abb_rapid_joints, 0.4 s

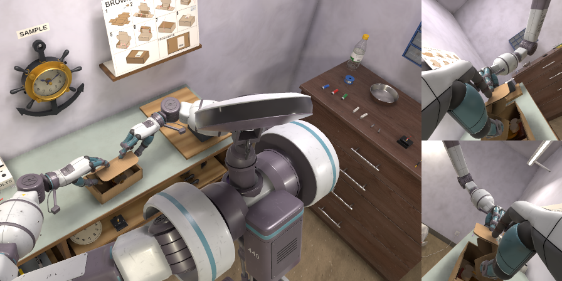R joints 57 39 -54 93 131 -56 -83, 604 16 137, -9 68 -72, -9 72 69, 36, tips 21 19 153, 21 98 155, 9 54 93. L joints 60 60 -65 99 -26 49 80, 590 148 140, 5 -69 -73, -4 72 -69, 36, tips 21 -19 154, 22 -96 154, 9 -54 92. Torso joints 516. Base. Camera -292 508 1367, 47 -49 -74, -63 -77 11
T_ROB_R: MoveAbsJ [56.7,38.7,-53.9,93.1,130.9,-56.2,-82.9], vmax, fine, tool0;
T_ROB_R: g_MoveTo 36.4;
T_ROB_R: Set_thumb [21.3,19.2,153.3];
T_ROB_R: Set_index [21.0,97.9,154.5];
T_ROB_R: Set_middle [8.5,54.0,93.4];
T_ROB_L: MoveAbsJ [59.9,60.2,-64.6,98.8,-25.8,48.9,79.9], vmax, fine, tool0;
T_ROB_L: g_MoveTo 35.6;
T_ROB_L: Set_thumb [21.3,-19.2,153.8];
T_ROB_L: Set_index [21.8,-96.4,154.3];
T_ROB_L: Set_middle [8.6,-53.9,92.4];
Set_torso [516.3];
Set_base [0.0,0.0,0.0];

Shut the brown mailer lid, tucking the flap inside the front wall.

T_ROB_R: MoveAbsJ [57.2,37.5,-54.2,90.4,131.6,-61.1,-85.0], vmax, fine, tool0;
T_ROB_R: g_MoveTo 21.3;
T_ROB_R: Set_thumb [21.6,24.4,153.3];
T_ROB_R: Set_index [22.0,92.8,154.6];
T_ROB_R: Set_middle [8.5,54.0,91.4];
T_ROB_L: MoveAbsJ [60.4,58.8,-65.2,96.2,-26.1,53.9,79.1], vmax, fine, tool0;
T_ROB_L: g_MoveTo 34.0;
T_ROB_L: Set_thumb [21.5,-21.2,152.8];
T_ROB_L: Set_index [21.8,-96.5,154.3];
T_ROB_L: Set_middle [8.6,-54.1,92.3];
